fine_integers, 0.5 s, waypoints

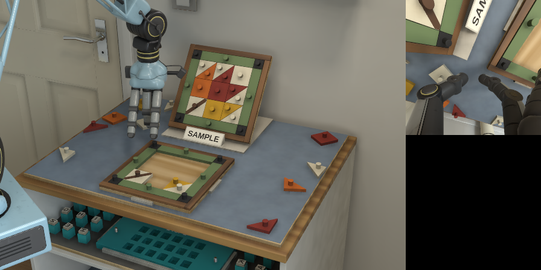R 645 307 81, -1 2 -100, -65 -76 -1, 21, tips 0 -23 175, 30 125 157, 0 21 178, -30 125 157. Base. Camera -130 -1101 864, 49 73 -47, 82 -57 -2
64481,30749,8106,-29348,10878,247,2052,0,-2288,17544,3034,12454,15709,0,2094,17837,-3034,12485,15683,0,0,0

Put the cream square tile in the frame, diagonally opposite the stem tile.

67888,39577,7529,-30521,7154,-55,2051,0,-2357,17532,3034,12447,15713,0,2132,17851,-3034,12415,15722,1,0,3
